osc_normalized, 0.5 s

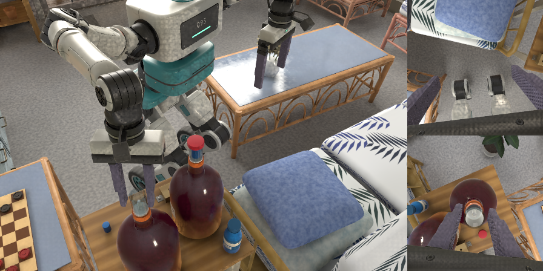R 456 -598 953, 11 -14 -99, -80 -60 0, 46. L 440 -21 950, 0 0 -100, 0 -100 0, 128. Base. Camera 801 -813 1539, -43 55 -72, 78 62 1

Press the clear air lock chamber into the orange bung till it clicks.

[0.018, -0.019, 0.168, 0.000, 0.000, 0.000, 0.28, 0.000, 0.000, 0.000, 0.000, 0.000, 0.000, -1.00, 0.000, 0.000, 0.000]
